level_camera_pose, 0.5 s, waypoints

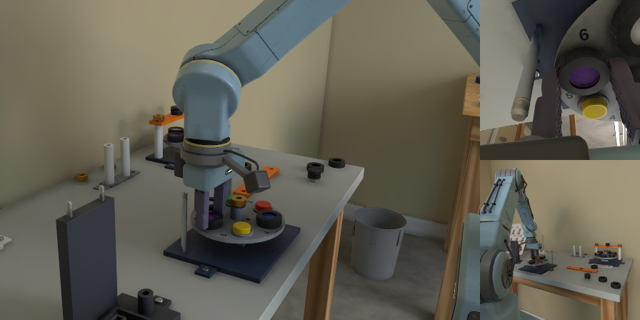R -35 306 635, -1 100 1, 49 0 87, 36. Base. Camera 367, 2 32 95, 100 -5 0
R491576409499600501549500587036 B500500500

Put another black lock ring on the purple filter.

R491577408499600501549500587051
